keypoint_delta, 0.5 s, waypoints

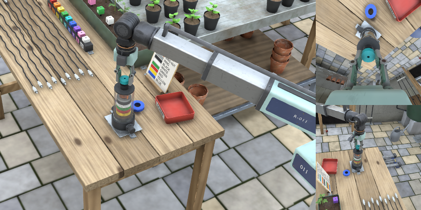R -33 1195 1470, 0 100 0, 94 0 -33, 34. Base. Camera 1421, 5 67 75, 100 -7 0

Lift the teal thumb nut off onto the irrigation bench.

R499498499535500472467500529
